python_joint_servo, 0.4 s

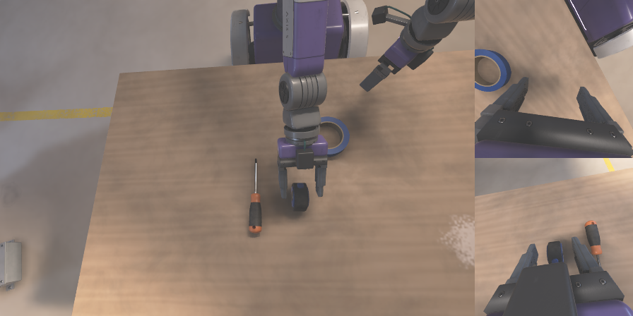R joints -21 86 -32 60 2 -4 16, 727 -51 568, 72 4 -69, 5 -100 0, 68. L joints -9 54 -19 105 4 29 38, 426 161 569, -12 -12 -99, -71 71 0, 94. Torso joints 12. Camera 824 -125 1122, -30 -12 -95, -2 99 -12
right.servo_j([-0.369, 1.502, -0.565, 1.045, 0.041, -0.067, 0.281])
right.gripper.move(0.068)
left.servo_j([-0.148, 0.949, -0.338, 1.826, 0.078, 0.507, 0.671])
left.gripper.move(0.094)
torso.move(0.012)

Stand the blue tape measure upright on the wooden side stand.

right.servo_j([-0.366, 1.549, -0.591, 0.983, 0.062, -0.071, 0.292])
left.servo_j([-0.148, 0.949, -0.338, 1.825, 0.078, 0.508, 0.670])
